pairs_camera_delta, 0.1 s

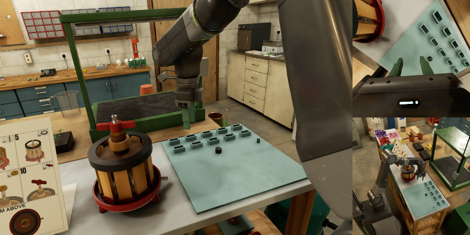R 44 14 690, 6 91 41, 35 -40 85, 46. Base. Camera 471, -7 -91 -41

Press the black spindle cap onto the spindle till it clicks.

position x=+36 y=+21 z=+34 rotation rx=+0.3 ry=+0.6 rz=-0.2 | base forward=+0 left=+0 turn_left=+0.0
